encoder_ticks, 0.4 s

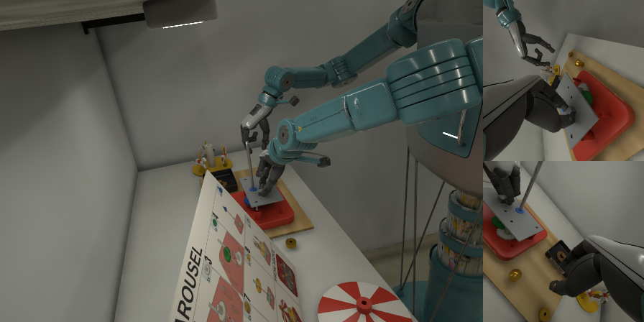R joints 42 45 -39 99 44 -66 19, 544 -260 920, 0 0 -100, 96 29 0, 19, tips 15 23 125, 16 70 126, 6 43 74. L joints 91 11 -117 76 76 -17 -12, 558 -44 900, 39 -1 -92, -12 99 -6, 3, tips 16 -34 124, 16 -58 125, 6 -45 62. Torso joints 346. Base. Camera 624 678 1338, -3 -90 -44, -99 9 -13
2525,2558,1604,3178,2554,1296,2263,19,15,23,125,16,70,126,6,43,74,3086,2175,714,2909,2915,1852,1916,3,16,-34,124,16,-58,125,6,-45,62,346,0,0,2048

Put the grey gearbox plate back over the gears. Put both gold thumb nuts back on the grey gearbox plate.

2525,2558,1604,3179,2554,1296,2263,18,15,23,125,15,70,125,7,43,74,3057,2178,739,2895,2902,1842,1897,0,16,-40,122,17,-51,122,6,-45,63,346,0,0,2048
